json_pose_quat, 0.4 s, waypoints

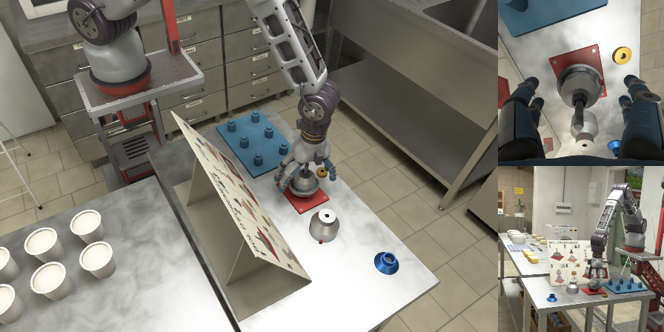R 692 316 927, 1 -2 -100, 23 97 -1, 126, tips 19 -72 147, 18 73 147, -18 72 147, -18 -72 147. Base. Camera 1150 -108 1657, -58 32 -75, 49 87 -1
{"arm": {"position": [0.692, 0.316, 0.927], "rotation": [0.004, 0.118, 0.993, -0.007], "gripper": 0.126, "thumb": [0.019, -0.072, 0.147], "index": [0.018, 0.073, 0.147], "middle": [-0.018, 0.072, 0.147], "ring": [-0.018, -0.072, 0.147]}, "base": [0.000, 0.000, 0.000]}

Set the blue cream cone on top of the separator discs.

{"arm": {"position": [0.692, 0.316, 0.952], "gripper": 0.112, "thumb": [0.019, -0.061, 0.147], "index": [0.018, 0.064, 0.147], "middle": [-0.018, 0.065, 0.147], "ring": [-0.018, -0.063, 0.147]}}
